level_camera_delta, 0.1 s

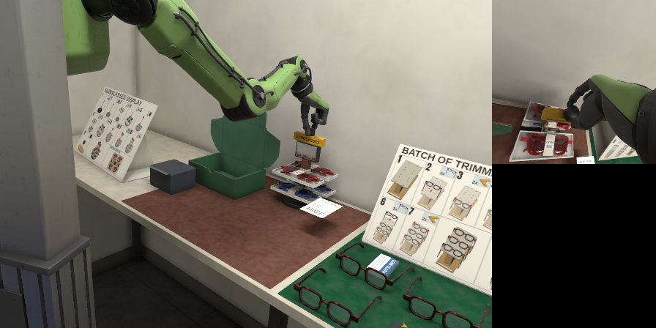R 230 326 1262, 0 100 1, 89 -1 45, 9, tips 3 30 124, 27 62 126, 6 45 69, -10 42 62. Base. Camera 578, 2 34 94, 100 -7 0

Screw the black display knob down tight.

R500500500500500500502t498498500i502503500m500500499r500500499 B500500500
